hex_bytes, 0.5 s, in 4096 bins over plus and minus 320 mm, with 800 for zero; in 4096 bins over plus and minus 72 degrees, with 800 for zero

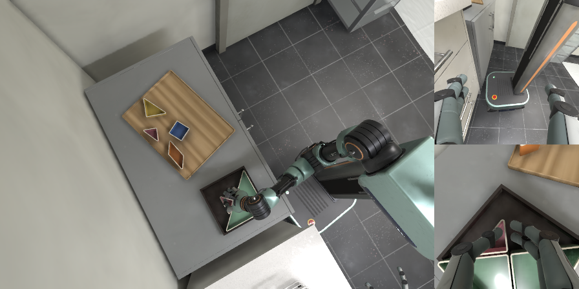R 46 1319 -7, -46 87 15, 36 3 93, 12, tips 0 -15 145, 12 14 146, -12 14 146. L 712 1344 -345, -34 53 78, 87 -14 47, 126, tips 0 75 145, 12 -74 147, -12 -74 147. Base. Camera 1393, 0 99 17, 100 0 0

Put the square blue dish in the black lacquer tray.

A0299989E7E384783DE17800800800800800800800800800802800802800800800000800800800800800800800800800800800800
